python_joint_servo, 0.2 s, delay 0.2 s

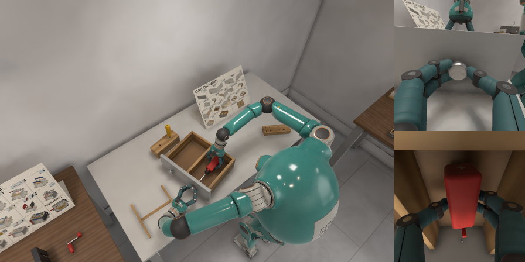R joints 104 22 -88 88 -87 59 71, 404 146 67, -6 29 -95, -96 -27 -2, 34, tips 0 -22 142, 12 29 148, -12 29 148. L joints 48 87 -94 83 26 81 116, 346 347 67, 26 -96 -2, -97 -26 1, 20, tips 0 18 144, 12 -19 145, -12 -18 145. Torso joints 450. Base. Camera -145 668 1403, 48 -36 -80, -61 -79 -2
right.servo_j([1.810, 0.381, -1.530, 1.542, -1.517, 1.026, 1.233])
right.gripper.move(0.034)
right.move_thumb(0.000, -0.022, 0.142)
right.move_index(0.012, 0.029, 0.148)
right.move_middle(-0.012, 0.029, 0.148)
left.servo_j([0.839, 1.522, -1.632, 1.452, 0.458, 1.420, 2.032])
left.gripper.move(0.020)
left.move_thumb(0.000, 0.018, 0.144)
left.move_index(0.012, -0.019, 0.145)
left.move_middle(-0.012, -0.018, 0.145)
torso.move(0.450)
base.move(0.000, 0.000, 0.000)

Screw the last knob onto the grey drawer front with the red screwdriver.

right.servo_j([1.807, 0.385, -1.522, 1.547, -1.503, 1.021, 1.230])
right.gripper.move(0.020)
right.move_thumb(0.000, 0.016, 0.121)
right.move_index(0.012, -0.010, 0.130)
right.move_middle(-0.012, -0.010, 0.130)
left.servo_j([0.841, 1.519, -1.629, 1.470, 0.460, 1.405, 2.025])
left.gripper.move(0.005)
left.move_thumb(0.000, -0.013, 0.128)
left.move_index(0.012, 0.010, 0.131)
left.move_middle(-0.012, 0.010, 0.132)
